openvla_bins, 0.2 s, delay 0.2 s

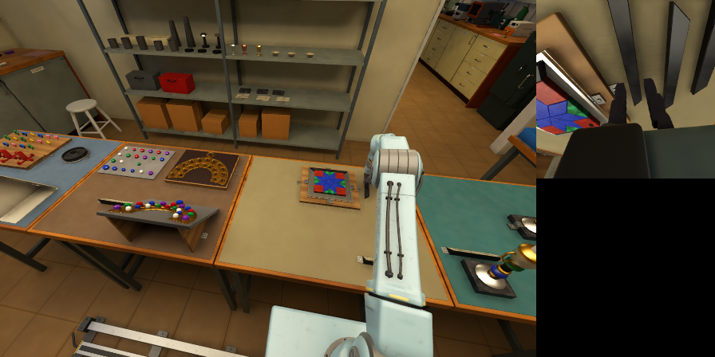R 438 11 926, 0 71 70, 96 21 -21, 23. Base. Camera 702, 0 -71 -71

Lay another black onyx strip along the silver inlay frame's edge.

129 132 132 128 129 129 83 128 128 128
